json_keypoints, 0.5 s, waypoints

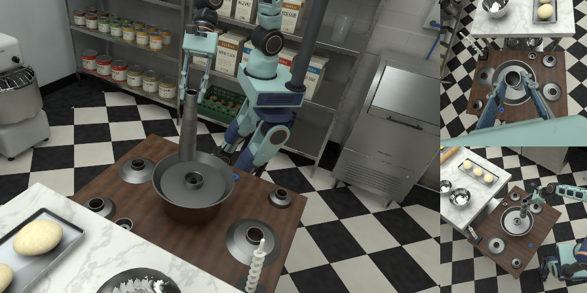R 394 381 424, 19 52 -83, 94 -34 1, 37. Base. Camera 537 1191 866, -24 -76 -60, -97 21 12
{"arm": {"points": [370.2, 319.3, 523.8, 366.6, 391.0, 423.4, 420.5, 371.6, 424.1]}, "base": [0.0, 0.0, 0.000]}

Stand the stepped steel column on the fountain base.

{"arm": {"points": [358.6, 369.6, 480.6, 358.8, 439.8, 380.8, 400.7, 426.0, 380.9]}, "base": [-0.2, -0.3, 0.000]}
